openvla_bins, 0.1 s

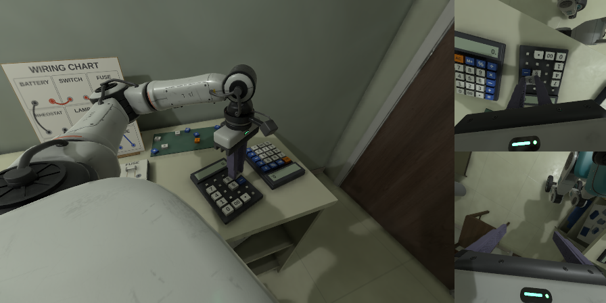R 444 240 -112, 0 77 64, -66 -48 57, 128. L 26 60 501, 0 76 65, -64 50 -59, 24. Base. Head 49 40. Camera 437, 0 -77 -64

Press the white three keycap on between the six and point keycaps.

128 128 128 128 128 128 255 130 137 124 128 138 136 0 128 128 128 128 128
